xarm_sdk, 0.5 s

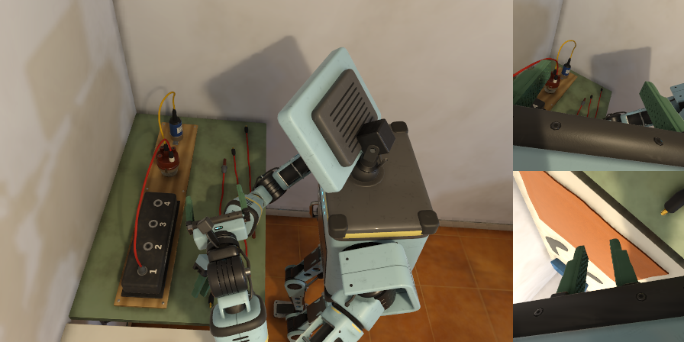R 444 174 126, 35 65 -68, -61 -39 -69, 28. L 405 100 535, 21 -97 -7, -96 -22 19, 110. Base. Camera 359 615 1266, -5 -63 -77, -100 -2 9
right.set_servo_cartesian([444.1, 174.1, 125.7, -134.6, 15.0, -42.9])
right.set_gripper_position(220)
left.set_servo_cartesian([405.3, 100.3, 534.8, 110.3, -78.1, -7.6])
left.set_gripper_position(850)
base.move(0.0, 0.0, 0.0)

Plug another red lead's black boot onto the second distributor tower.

right.set_servo_cartesian([422.7, 140.2, 93.1, -156.0, 42.4, -66.4])
left.set_servo_cartesian([405.7, 99.9, 534.3, 110.3, -78.0, -7.6])
